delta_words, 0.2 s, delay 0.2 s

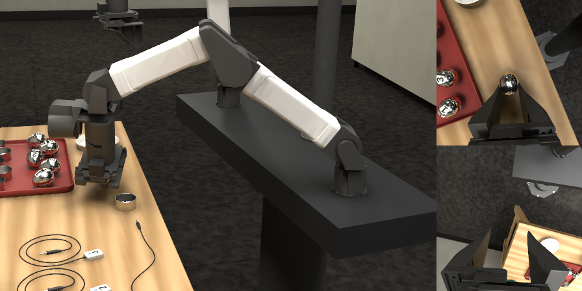R -211 429 1900, 1 100 2, 42 1 -91, 75. L -218 599 1404, -5 94 34, 100 7 -4, 36. Camera 622, 1 35 94, 100 -3 0

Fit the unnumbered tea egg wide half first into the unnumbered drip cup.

L right 2 up 24 near 4 tipnear 8 cw 3 close 3
